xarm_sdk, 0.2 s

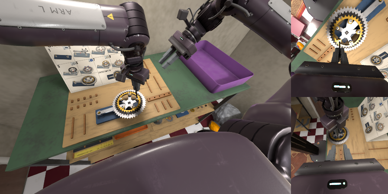R 435 -218 1123, 0 71 -71, 100 0 0, 24. L 426 -86 1020, 0 0 -100, 76 65 0, 5. Base. Camera 123 -27 1389, 53 -19 -83, -33 -94 0
right.set_servo_cartesian([434.6, -217.9, 1123.3, -179.9, -45.1, 90.0])
right.set_gripper_position(183)
left.set_servo_cartesian([425.9, -86.1, 1020.4, 179.8, 0.0, 130.4])
left.set_gripper_position(42)
base.move(0.0, 0.0, 0.0)

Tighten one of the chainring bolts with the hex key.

right.set_servo_cartesian([434.9, -217.8, 1123.3, -180.0, -45.0, 90.1])
left.set_servo_cartesian([424.7, -85.3, 1020.7, 179.9, -0.1, 130.4])
left.set_gripper_position(1)
